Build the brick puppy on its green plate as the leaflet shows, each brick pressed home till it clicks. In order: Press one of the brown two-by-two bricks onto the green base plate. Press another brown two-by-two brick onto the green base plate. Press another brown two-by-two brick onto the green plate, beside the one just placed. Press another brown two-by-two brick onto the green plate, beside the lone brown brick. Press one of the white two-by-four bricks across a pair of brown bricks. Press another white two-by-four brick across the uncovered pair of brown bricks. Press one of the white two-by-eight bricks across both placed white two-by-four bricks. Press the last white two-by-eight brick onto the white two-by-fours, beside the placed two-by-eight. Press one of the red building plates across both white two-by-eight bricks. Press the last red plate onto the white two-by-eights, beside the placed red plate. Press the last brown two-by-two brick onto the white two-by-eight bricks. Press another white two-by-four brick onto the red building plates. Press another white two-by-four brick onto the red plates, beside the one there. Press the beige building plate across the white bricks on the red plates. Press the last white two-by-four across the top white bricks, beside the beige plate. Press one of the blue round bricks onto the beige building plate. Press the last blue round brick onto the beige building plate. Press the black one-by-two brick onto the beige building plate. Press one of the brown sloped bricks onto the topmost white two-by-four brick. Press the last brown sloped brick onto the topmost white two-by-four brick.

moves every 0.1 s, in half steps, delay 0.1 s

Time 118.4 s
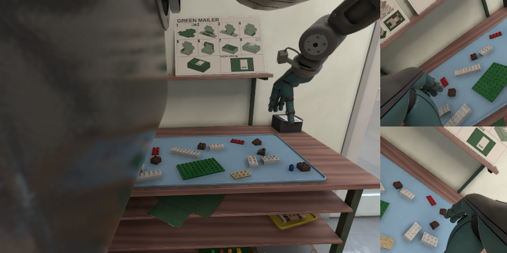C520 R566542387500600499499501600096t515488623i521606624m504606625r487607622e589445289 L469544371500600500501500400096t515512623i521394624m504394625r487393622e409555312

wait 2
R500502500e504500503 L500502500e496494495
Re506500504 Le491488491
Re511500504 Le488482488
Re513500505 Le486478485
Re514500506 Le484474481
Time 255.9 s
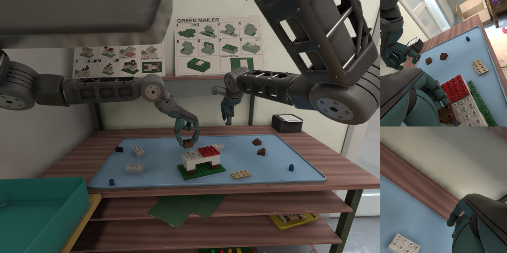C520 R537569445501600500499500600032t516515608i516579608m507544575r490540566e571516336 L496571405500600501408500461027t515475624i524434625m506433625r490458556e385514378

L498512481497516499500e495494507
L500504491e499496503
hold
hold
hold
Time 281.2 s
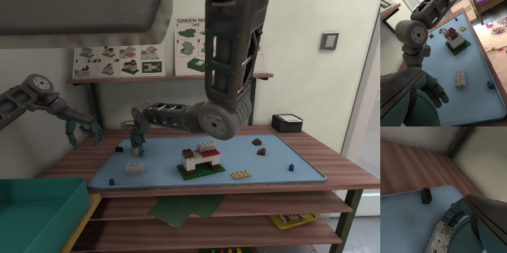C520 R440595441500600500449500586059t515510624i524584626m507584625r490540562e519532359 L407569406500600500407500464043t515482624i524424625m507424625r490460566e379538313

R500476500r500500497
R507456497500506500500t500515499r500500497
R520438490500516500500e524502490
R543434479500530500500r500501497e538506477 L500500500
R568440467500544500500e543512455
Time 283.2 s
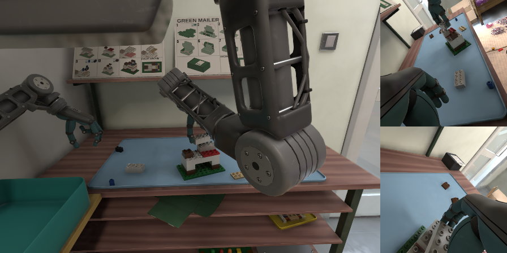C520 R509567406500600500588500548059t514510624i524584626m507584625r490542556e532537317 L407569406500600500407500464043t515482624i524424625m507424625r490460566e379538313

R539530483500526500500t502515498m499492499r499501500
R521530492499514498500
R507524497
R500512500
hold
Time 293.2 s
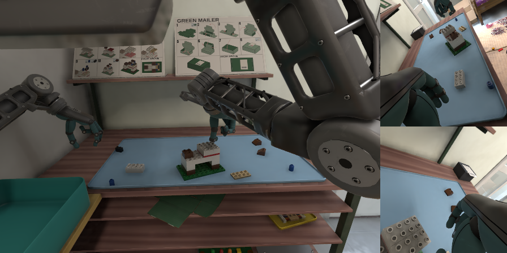C520 R525568401500600500564500577021t517523607i516573608m506544574r490540566e552526303 L406569406500600500407500464043t515482624i524424625m507424625r490460566e379538313

R537500484500442500500t501505500i501495500
R537500484500442500500t499498499i500497499
R538502486500442500500t500504498i502491497m500500498r500501498e589390497
R536506487500442500500t500501500i500498500m501500500r500501500e584384508
R536514487500442500500t501503501m500500501
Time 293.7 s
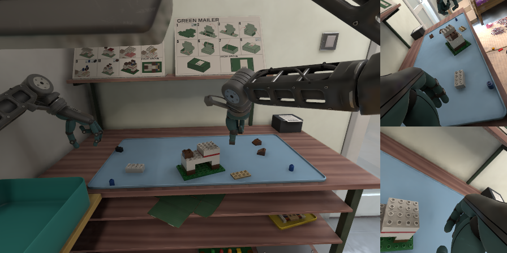C520 R535568396501600500513500599012t517527606i518563606m506544573r490541565e580497298 L407569406500600500407500464043t515482624i524424625m507424625r490460566e379538313

R530538488501448502500t500502500i500498500m500500501r500499500
R526566490501456502500t500501500i500501500r500499500
R519580493501466502500
R515576495500474500500
R512562497500482500500
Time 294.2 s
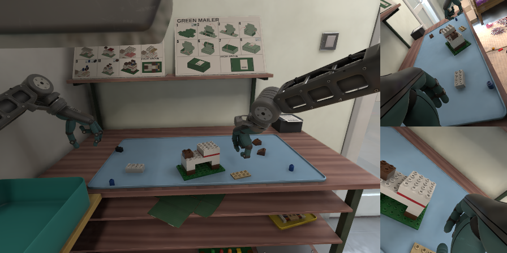C520 R541583394500600500477500597011t517528606i518565607m506544574r490540566e588486306 L406569406500600500407500464043t515482624i524424625m507424625r490460566e379538313

R507550497500488500500
R504532498
R502518499500498500500
hold
hold
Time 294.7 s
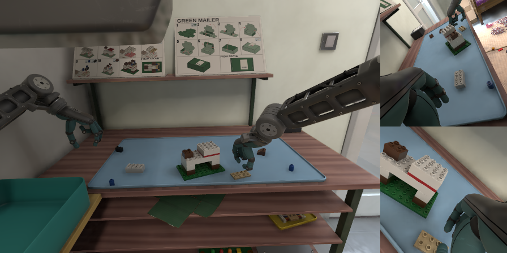C520 R542591393500600500472500596012t517528606i518566607m506544574r490540566e588488309 L406569406500600500407500464043t515482624i524424625m507424625r490460566e379538313

hold
R498508501
R498516501
R498526501
R500530500
R500526500
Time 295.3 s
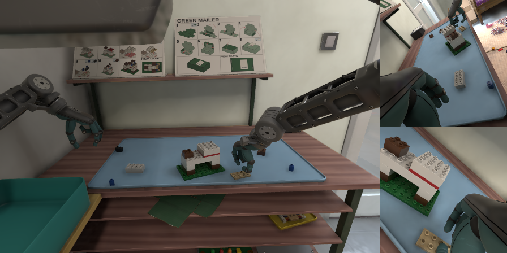C520 R542594393500600500472500596012t517528606i518566607m506544574r490540566e586492309 L406569406500600500407500464043t515482624i524424625m507424625r490460566e379538313

R500516500
hold
hold
hold
R500504500502500499500
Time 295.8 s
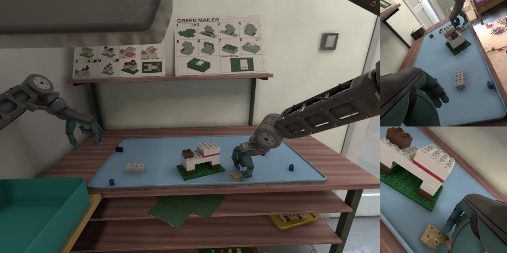C520 R542597393500600500472500596012t517528606i518566607m506544574r490540566e586494309 L406569406500600500407500464043t515482624i524424625m507424625r490460566e379538313

R500510500
R499514498
R500510500
R500506500
hold
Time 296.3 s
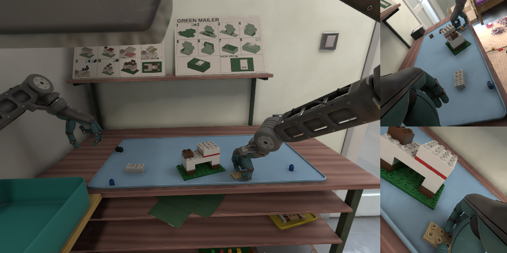C520 R542599393500600501472499596011t517528606i518565607m506544574r490540566e584496308 L407569406500600500407500464043t515482624i524424625m507424625r490460566e379538313

hold
R500500500t500505500i500496501
hold
Ri500495500
R501500497t500499499i500499499
Rt501502498i501497498m500500499r500501499
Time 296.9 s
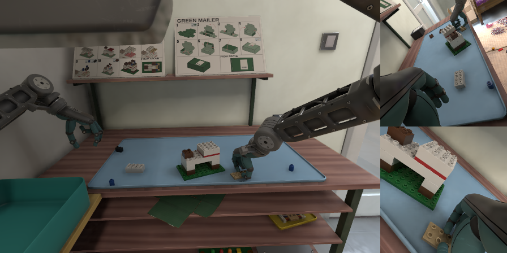C520 R542599393500600501472500596008t517530607i518562608m506544574r490540566e584495308 L406569406500600500407500464043t515482624i524424625m507424625r490460566e379538313

R500500500t501503498m500500497r500500497
Rm500500497r500500497
Rt500502499i500497499m500500497r500500497
Ri500498499m500500497r500500497
R500496500m500500497r500501498
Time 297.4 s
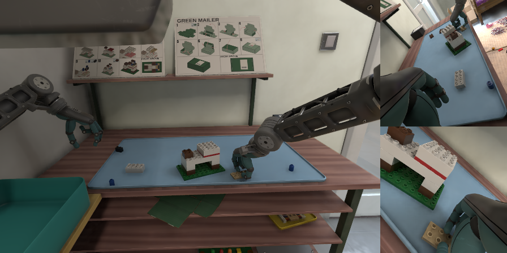C520 R542599393500600501472500596008t518531606i518563607m506544570r490540561e584496308 L406569406500600500407500464043t515482624i524424625m507424625r490460566e379538313

R500492500
R500480500
R500468500
R498450501500504500500
R496430502500506500500e520454495
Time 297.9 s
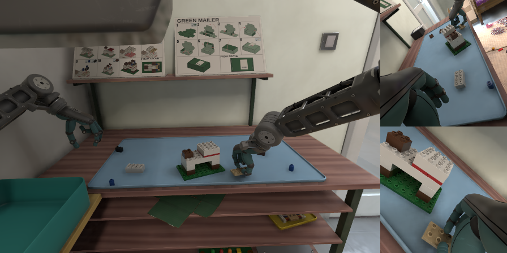C520 R542593394500600501472500596008t517531606i518563607m506544568r490541560e586491307 L406569406500600500407500464043t515482624i524424625m507424625r490460566e379538313

R491414504500516500500
R485406510500528500500
R476418514498542501500
R468444517498554501500e454570460
R467468523500560500500i501497499e435602471
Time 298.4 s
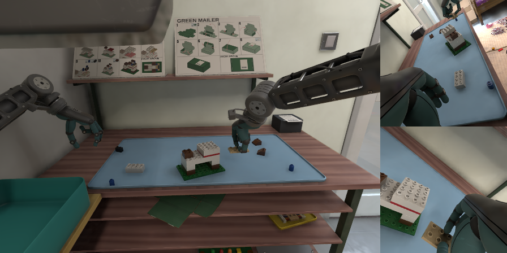C520 R538573396500600500500500600008t517531606i518563607m506544568r490541560e583492300 L407569406500600500407500464043t515482624i524424625m507424625r490460566e379538313

R465484524502562499500r500500499e420614486
R465492524500562500500t500502499i501496499m500500499r500501499
R465496524500562500500
R465498524500562500500
R464500522500562500500t500501499i500497499
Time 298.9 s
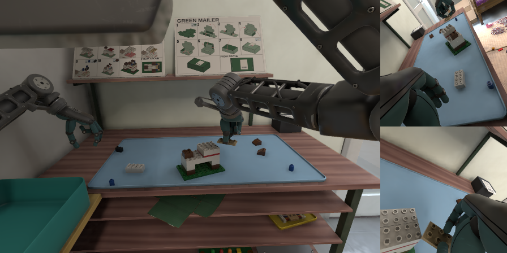C520 R530570402500600500547500588008t517531606i518563608m506544567r490542559e566515299 L407569406500600500407500464043t515482624i524424625m507424625r490460566e379538313

R464502522500562500500
R465502524499562498500m500500501e399566553
R468502522499558498500r500499501e409550555
R474502519500550500500e422538549
R477506513498540501500e434526539
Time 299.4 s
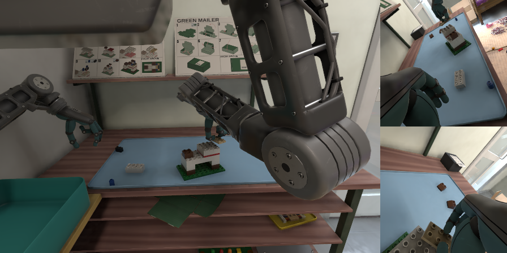C520 R521571408500600501587500549008t517531606i518562608m506544568r490541560e537535312 L406569406500600500407500464043t515482624i524424625m507424625r490460566e379538313

R483508511498532501500
R488506508500522500500
R495508504
R500506500499504498500
R500504500
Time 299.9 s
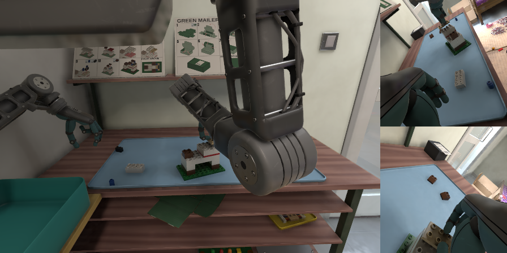C520 R518572410500600500594500534008t517531606i518562608m506544568r490541560e529538317 L406569406500600500407500464043t515482624i524424625m507424625r490460566e379538313

R498500501500500500500t500502499r500501499
Ri501497498m500500499
hold
hold
Rt500501499i500497499
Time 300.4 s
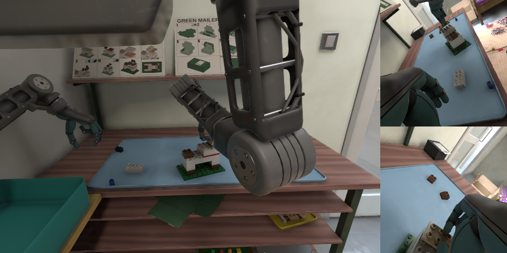C520 R518572410500600500594500534008t517531607i518563608m506544567r490542559e529538317 L406569406500600500407500464043t515482624i524424625m507424625r490460566e379538313

R500504500
R502512499500498500500m500500501r500499501
R502516499
R502514499
R500510500
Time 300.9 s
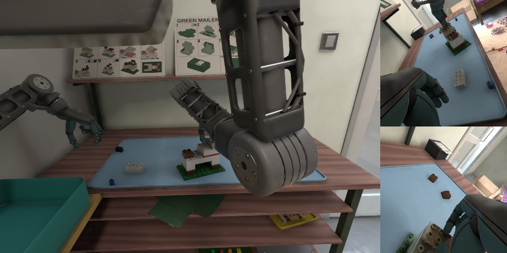C520 R518575410500600500594500534008t517531607i518562608m506544568r490541560e529537317 L406569406500600500407500464043t515482624i524424625m507424625r490460566e379538313

R500508500
hold
R503502501
hold
R497502499500502500500
Rt500502499
R501502497500498500500i501496498m500500499r500501499
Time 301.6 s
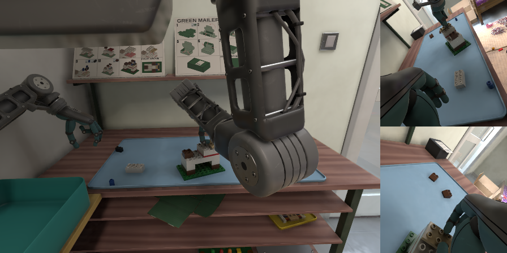C520 R518576410500600500594500534008t517531606i518562608m506544568r490541560e529538316 L407569406500600500407500464043t515482624i524424625m507424625r490460566e379538313

Rt500503499m500501498r500501498
R501502502500500500500
R498502501m500501498r500500498
R498502496500498500500
hold
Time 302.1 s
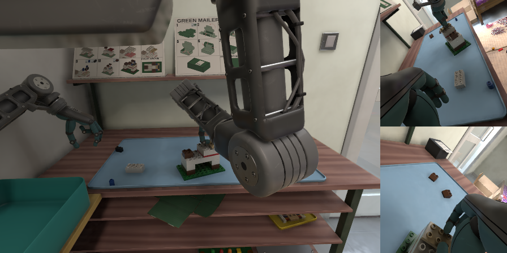C520 R518576410500600500594500534008t517531607i518562608m506545565r490542558e529537316 L407569406500600500407500464043t515482624i524424625m507424625r490460566e379538313

R499502498
R500502500500502500500
hold
hold
hold
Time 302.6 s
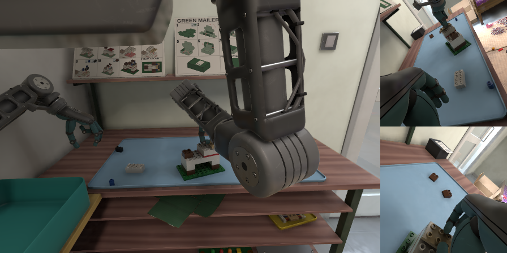C520 R518576409500600500594500535008t517531607i518562607m506545565r490542557e529537316 L406569406500600500407500464043t515482624i524424625m507424625r490460566e379538313

R501506497i501495498m500500499r500501499
R500512496
R501516493
R500520491t500504498m500500499
R499522489t500505498i501494498
R499526485i501493498
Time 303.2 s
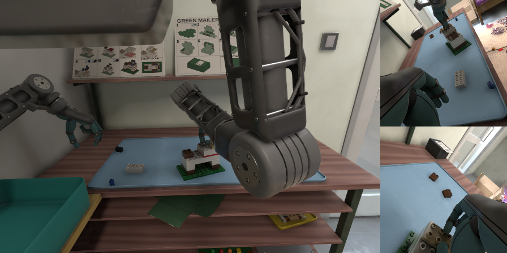C520 R518577409500600501594500535008t518531606i518563607m506545564r490543556e529537315 L407569406500600500407500464043t515482624i524424625m507424625r490460566e379538313

R501528484t501507498i501492498r500500499
R500532482t500507498
R500534482
R499534480
R501536479
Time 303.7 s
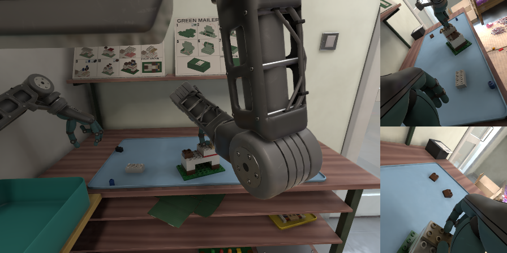C520 R518577409500600502594499535008t518531605i519564606m506545563r490543556e529537314 L407569406500600500407500464043t515482624i524424625m507424625r490460566e379538313

hold
hold
R501536479
hold
R501538479
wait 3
R500518491t500503500i500495500e512500510
R501502502t500500501i500499500e513500523
R503492505t500499500i500501500
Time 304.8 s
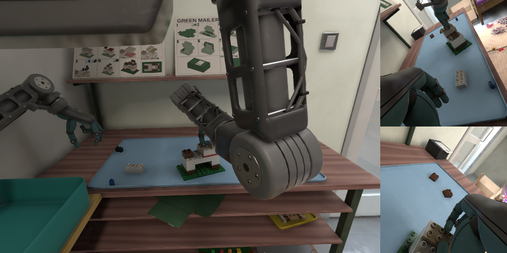C520 R518577409500600502594499535008t518531605i519564606m506545563r490543556e529537314 L407569406500600500407500464043t515482624i524424625m507424625r490460566e379538313

R502482508
R501460506
R500446504t500499500m500499502r500499502
R500448500t499498501i499500501m500499506r500499505
R500460500t500498501i499501501m500498507r500497506
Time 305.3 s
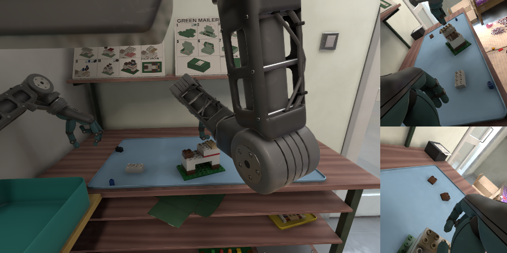C520 R518569410500600500594500535010t518530605i519565606m506544564r490542557e530537319 L406569406500600500407500464043t515482624i524424625m507424625r490460566e379538313

R500478500t500499501i499501501m500500506r500498506
Rm500500505r500499505
Ri500501501
Rm500500502r500500502
hold
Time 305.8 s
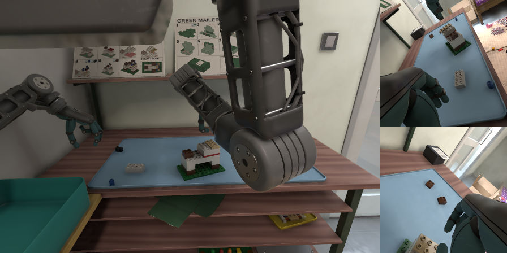C520 R518565410500600500594500535012t518528606i518566608m506543574r490540565e530537319 L406569406500600500407500464043t515482624i524424625m507424625r490460566e379538313

R500500500t500499501i500501502m500500501
Rt500493509i499509511m499501512
Rt500481517i501524517m498510532
Rt501469515i504531513m499538546
Rt499470507i506526504m501559536
Ri505513499m502543516
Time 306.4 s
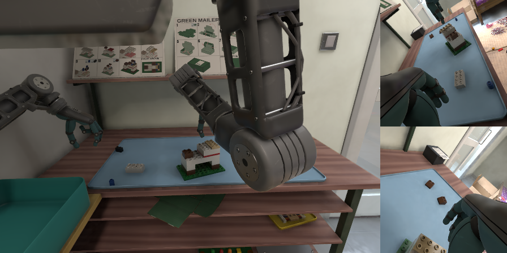C520 R518565410500600500594500535078t518497624i521600625m505579624r490540566e530537319 L406569406500600500407500464043t515482624i524424625m507424625r490460566e379538313

Rt497492499i503505499m502525501
Rt498496499m500511499
Rm500507500
Rt499507501i500494501m500494500
R493500499500492500500t500510501i500489501m500489500
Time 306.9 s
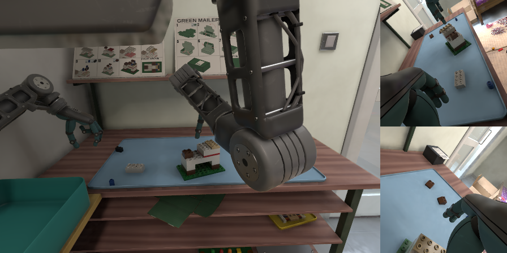C520 R518565410500600500594500535096t515490623i524603625m506604625r490540566e530537319 L406569406500600500407500464043t515482624i524424625m507424625r490460566e379538313

R484502499500484500500i500494500m500495500
R472502498500472500500i500496500m500496500e524494495
R465502497500462500500
R456500497500450500500
R450502498500444500500
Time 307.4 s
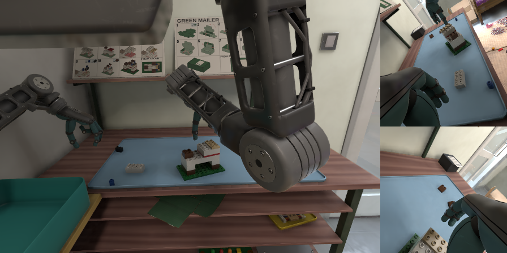C520 R511565410500600500581500558082t515498624i524595626m506595625r490540566e536536317 L407569406500600500407500464043t515482624i524424625m507424625r490460566e379538313

R445502496498442501500
R445502496500442500500
R446502495500442500500e545484505
R447502497500440500500
R447500497501440502500
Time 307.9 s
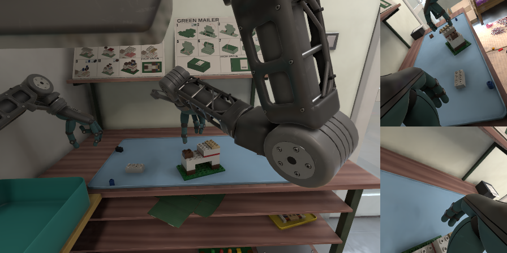C520 R498566409501600500542500591082t515498624i524595626m506595625r490540566e546532318 L406569406500600500407500464043t515482624i524424625m507424625r490460566e379538313

R445502498499442503500
R445502496498442501500
R445502498500442500500
R447500497501440502500
R447502497499440503500
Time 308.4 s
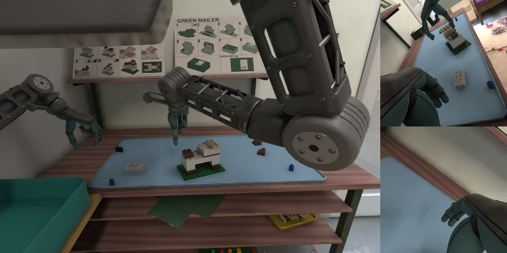C520 R485566408501600500497500600082t515498624i524595626m506595625r490540566e552530322 L406569406500600500407500464043t515482624i524424625m507424625r490460566e379538313

R447500497500442500500e528484549
R445502498500442500500e521486552
R445502498500442500500
R447504497498442501500
R445510498498442501500
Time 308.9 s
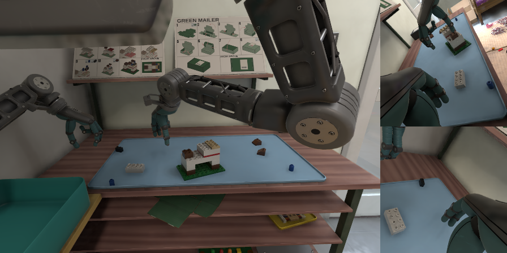C520 R470567408501600500444500583082t515498624i524595626m506595625r490540566e558526336 L407569406500600500407500464043t515482624i524424625m507424625r490460566e379538313

R445520498499442503500
R447532497501440502500
R447540497500440500500
R447548497500442500500
R446552499498444501500
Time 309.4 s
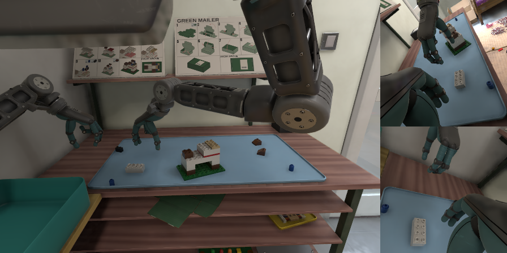C520 R456575407501600500410500544082t515498624i524595626m506595625r490540566e555524350 L407569406500600500407500464043t515482624i524424625m507424625r490460566e379538313

R452552497498448501500
R459544498500454500500
R468536498501464502500
R477530498501474502500
R486522498500484500500
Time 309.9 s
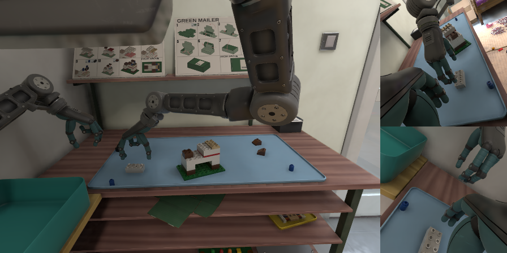C520 R447585406500600500401500511082t515498624i524595626m506595625r490540566e548524360 L406569406500600500407500464043t515482624i524424625m507424625r490460566e379538313

R493514499500492500500
hold
R500504500
R500500500500500500500
hold
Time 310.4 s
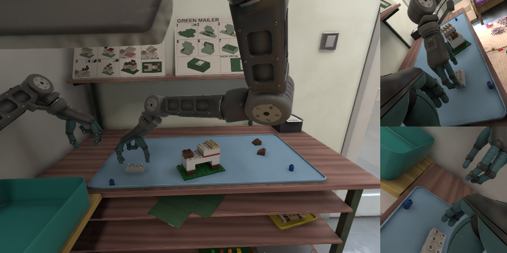C520 R446587406500600500400500506082t515498624i524595626m506595625r490540566e545525361 L406569406500600500407500464043t515482624i524424625m507424625r490460566e379538313

hold
R500508500
R498518501
R497530499
R498534501
R500528500
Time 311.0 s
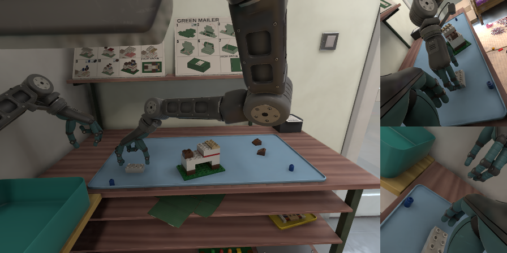C520 R445590406500600500400500506082t515498624i524595626m506595625r490540566e544525361 L406569406500600500407500464043t515482624i524424625m507424625r490460566e379538313

R500516500
R500506500
hold
hold
R500502500t500507500i500496500m500495500
R501504502
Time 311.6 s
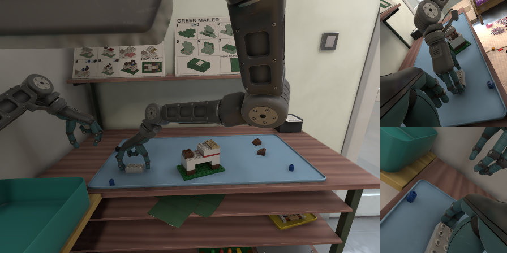C520 R445594406500600500400500506081t515499624i524594626m506595625r490540566e543526361 L406569406500600500407500464043t515482624i524424625m507424625r490460566e379538313

Rt500507500i500496500m500495500
Rt500506500i500496500m500495500
Rt500506500i500496500m500495500
Rt500505500i500496500m500495500
Rt500505500i500496500m500495500
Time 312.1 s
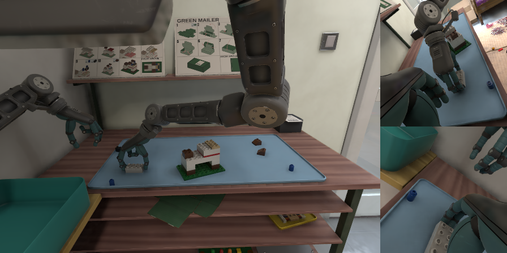C520 R445595407500600500400500506063t515509624i523587626m506586625r490540566e543526361 L406569406500600500407500464043t515482624i524424625m507424625r490460566e379538313

Rt499500500i500496500m500501500
Rt500501500i500501500m500499500
Rt500507500i500499500m500497500
Rt501513500i500496500m500494499r500500497
Rt501516499i500493500m500492499
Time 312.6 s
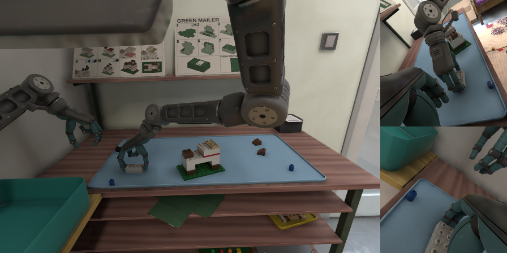C520 R445595407500600500400500506061t515510624i524586626m506585625r490540565e543526361 L406569406500600500407500464043t515482624i524424625m507424625r490460566e379538313

Rt501514499r500500497
R500492500t501514499i499492500m500491499r500500497
R499478498
R504458500500504500500r500500497
R516440501500510500500
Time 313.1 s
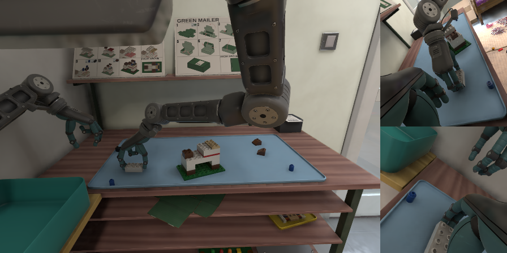C520 R445592406500600500400500506059t516511625i523585626m506585625r490540560e544525361 L406569406500600500407500464043t515482624i524424625m507424625r490460566e379538313

R537428502498520501500t500515499m500492499r500501497
R560426500497532499500
R580430501499540498500
R589436499500546500500r500501499
R594444501500550500500
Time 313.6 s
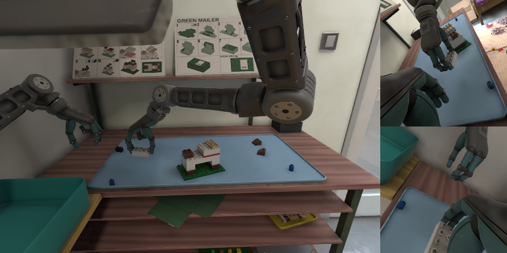C520 R459575407500600500405500530059t515511625i523585626m506585625r490541557e560520353 L406569406500600500407500464043t515482624i524424625m507424625r490460566e379538313

R598454501500552500500
R603466501500554500500r500502499
R606480502500556500500
R607490501500556500500
R607498501500556500500
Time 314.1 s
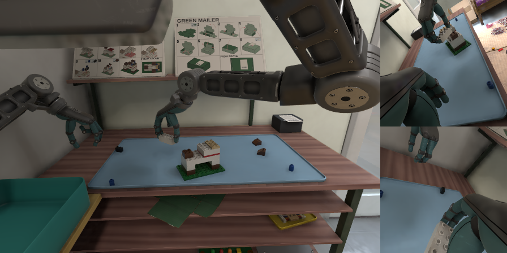C520 R484566407500600500428500570059t515511625i523585626m506585625r490543556e577509337 L407569406500600500407500464043t515482624i524424625m507424625r490460566e379538313

R601500502500552500500
R588504502500548500500
R570508502500538500500
R551516500500528500500
R531516500499516498500
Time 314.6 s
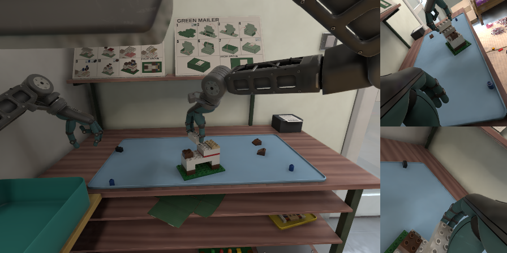C520 R506566407499600500462500592059t515511625i523585626m506585625r490543556e585499326 L406569406500600500407500464043t515482624i524424625m507424625r490460566e379538313

R514514502499508498500
R504510503
R500506500
hold
hold
